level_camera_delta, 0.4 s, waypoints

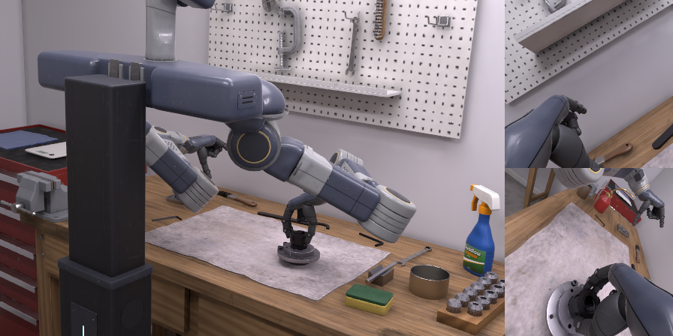R 150 601 1597, 1 100 0, -74 1 68, 42, tips 17 19 124, 24 75 125, 5 76 125, -10 40 63, -21 39 57. L -79 516 1980, 52 78 33, -55 61 -57, 69, tips 15 10 123, 15 -104 124, 6 -43 75, -10 -41 67, -21 -39 59. Base. Camera 677, 1 26 97, 100 -4 0

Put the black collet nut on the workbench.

R499499501501406501485t499523494i499488498m501487497r500500496l500501498 L500500500500500500501t500500500i500500500m500500500l500500500 B500500500
